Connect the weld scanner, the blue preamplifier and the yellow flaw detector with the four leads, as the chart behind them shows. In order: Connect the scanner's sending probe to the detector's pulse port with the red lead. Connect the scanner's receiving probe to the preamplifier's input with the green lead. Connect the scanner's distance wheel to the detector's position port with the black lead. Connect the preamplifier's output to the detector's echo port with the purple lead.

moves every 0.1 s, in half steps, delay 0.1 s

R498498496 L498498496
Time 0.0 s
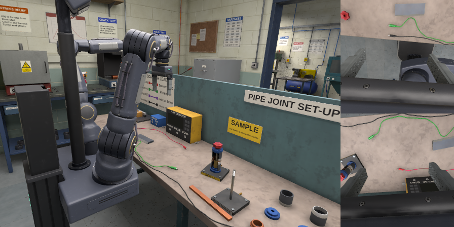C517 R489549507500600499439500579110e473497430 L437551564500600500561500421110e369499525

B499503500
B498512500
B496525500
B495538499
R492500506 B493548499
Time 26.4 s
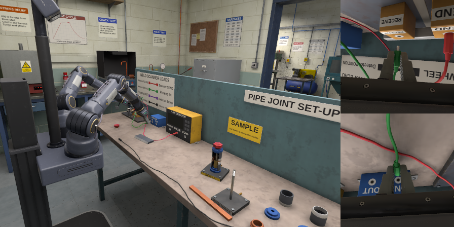C517 R460633633540587530439500579010e423544547 L435616680586549511487500599010e337542630

R515496508 L499516498
R513498507 L499516498
R514498509 L499518498
R517498511 L498522496
R524498515 L498528496
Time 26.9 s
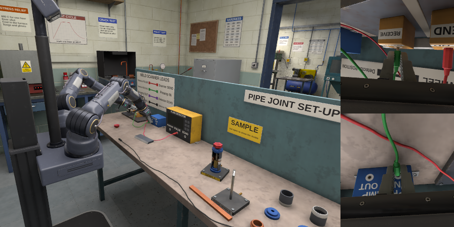C517 R464633636539587530439501579010e426548548 L435621680587549511487500599010e336546632

R527498517 L498534496
R530498518 L498540496
R531498520 L498542496
hold
hold
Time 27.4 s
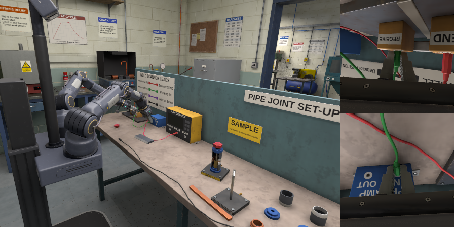C517 R465633637537589527439501579010e428554550 L435622680588545512487499599010e335551633

R528498519 L498540496
R523498513 L498530496
R514498509 L498518496
R505498502 L500506496
R501498497 L500496496
R500498496 L500494496
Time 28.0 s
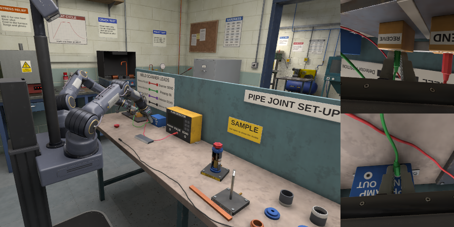C517 R465633637538588529439501579010e428551549 L435623680587547511487500599010e336549632

R500498496
hold
hold
R498498496500500500524 L499492498499500498524
hold
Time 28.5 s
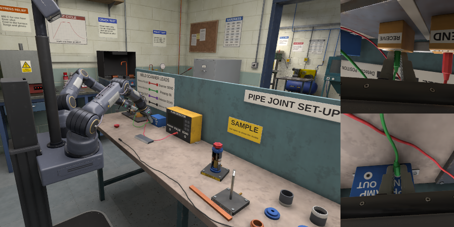C517 R465633637539587530439500579010e427549549 L435623680586549511487501599010e337547632

L498494496
hold
hold
hold
R501500497 L501500497
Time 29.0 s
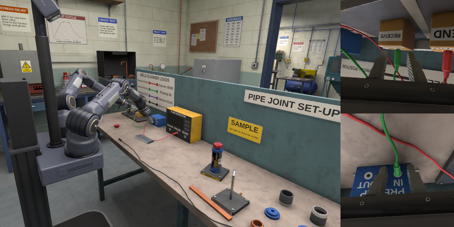C517 R465633637539587530439500579034e427549549 L435622680587549511487501599034e336546632

hold
R496486493 L495496496
R485466485 L487492496501502502500
R479438473500502500500 L474484493
R479416459500506500500 L463474490500502504500
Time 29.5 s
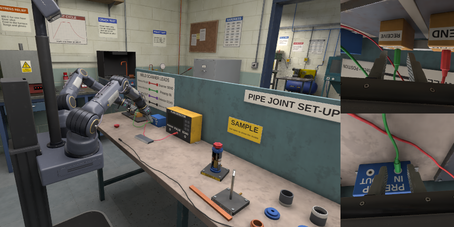C517 R463629635539587530439500579034e426546548 L433621680586549510488501599034e336546631

R490402447500508500500 L457464482499504507500e478460480
R503402437500510500500 L456458476500506509500e483450473
R520414426500512500500 L463454468500510513500e496442466
R531430416500512500500 L477450460499512516500
R538450404500514500500 L488452455499512519500
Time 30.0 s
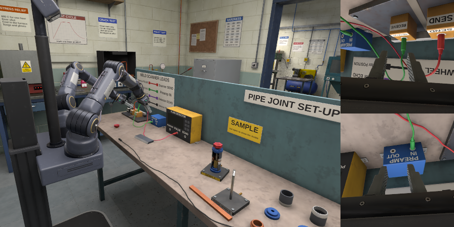C517 R464606620541587527445500584034e424525535 L423611675582556506493500600034e332534625

R540470396500514500500 L495458451499512521500
R541484393500514500500 L498462449501514520500
R542492390500512500500 L501468445501514520500
R544496389498512501500 L502476443501514520500
R544498389497512499500e515470438 L503482440503514519500
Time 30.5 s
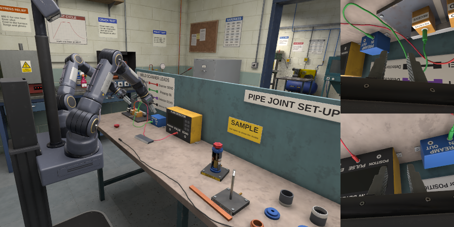C517 R475600593544587522455500589034e425510518 L422602662572570497504500600034e336520614

R542500390499514498500 L502488438504514521500
R542500390500514500500 L501490436504512521500
R543498387500512500500 L501494434504512521500
R543498387500512500500 L501498434503512519500
R542498390500512500500 L501502434503514519500
